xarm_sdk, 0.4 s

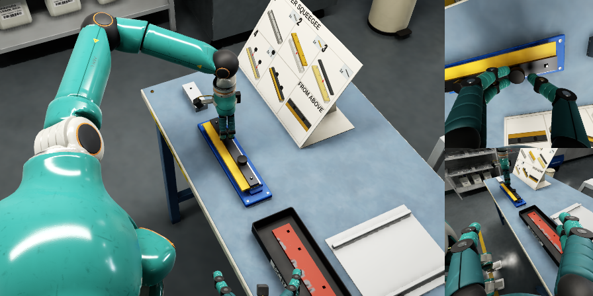R 335 -46 245, 24 86 -45, 96 -26 2, 126, tips 0 -75 146, 12 74 147, -12 74 147. L 396 481 74, 1 -2 -100, 8 100 -1, 29, tips 0 23 146, 12 -23 147, -12 -22 147. Base. Camera 178 -422 1120, 14 62 -77, 98 -22 1
right.set_servo_cartesian([334.9, -46.1, 244.7, 177.2, -63.2, 77.3])
right.set_gripper_position(850)
right.move_thumb(0.0, -74.9, 145.6)
right.move_index(11.5, 73.6, 146.7)
right.move_middle(-11.5, 73.6, 146.7)
left.set_servo_cartesian([395.6, 481.0, 73.9, -179.2, 0.8, 175.7])
left.set_gripper_position(193)
left.move_thumb(0.0, 23.3, 145.6)
left.move_index(11.5, -22.7, 146.8)
left.move_middle(-11.5, -22.1, 146.6)
base.move(0.0, 0.0, 0.0)

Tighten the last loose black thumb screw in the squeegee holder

right.set_servo_cartesian([334.9, -46.1, 242.2, 178.0, -63.1, 76.6])
left.set_servo_cartesian([393.4, 480.3, 70.3, -179.3, -0.6, 227.0])
left.set_gripper_position(192)
left.move_index(11.5, -22.5, 146.9)
left.move_middle(-11.5, -22.1, 146.7)
